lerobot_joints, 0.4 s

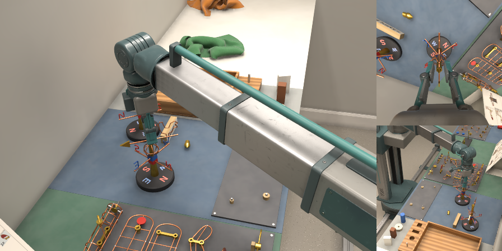R joints 31 95 165 165 -1 -96 -64, 721 -406 145, -2 -1 -100, -54 84 0, 22. Torso joints 618. Base. Camera 365 333 784, 26 -75 -61, -96 -29 -5
{"j1.pos": 30.8, "j2.pos": 95.2, "j3.pos": 165.2, "j4.pos": 165.2, "j5.pos": -1.4, "j6.pos": -95.9, "j7.pos": -63.5, "grip.pos": 23, "t1.pos": 617.8, "forward.pos": 0.0, "left.pos": 0.0, "turn_left.pos": 0.0}

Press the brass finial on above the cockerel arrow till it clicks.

{"j1.pos": 31.9, "j2.pos": 100.5, "j3.pos": 172.5, "j4.pos": 172.5, "j5.pos": -2.2, "j6.pos": -101.1, "j7.pos": -67.9, "grip.pos": 30, "t1.pos": 617.8, "forward.pos": 0.0, "left.pos": -0.2, "turn_left.pos": 0.0}
